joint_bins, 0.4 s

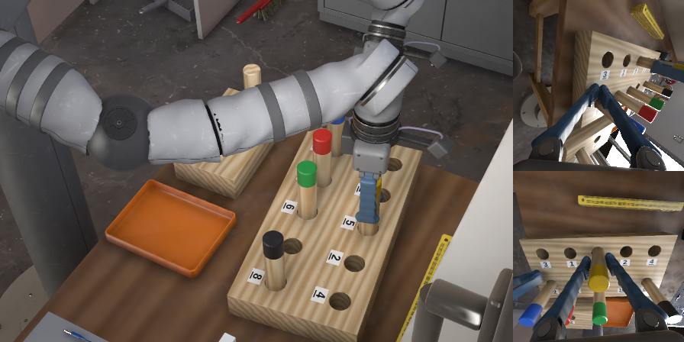R joints 67 15 -60 53 97 -116 70, 677 -160 109, 0 0 -100, 0 -100 0, 28. L joints 57 13 -53 47 117 -91 37, 640 17 65, -9 -66 -74, -10 -74 67, 0. Camera 749 -983 1073, -19 65 -73, 97 23 -5

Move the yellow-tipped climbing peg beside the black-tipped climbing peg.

141 137 128 149 158 98 157 0 128 128 128 128 128 128 128 0
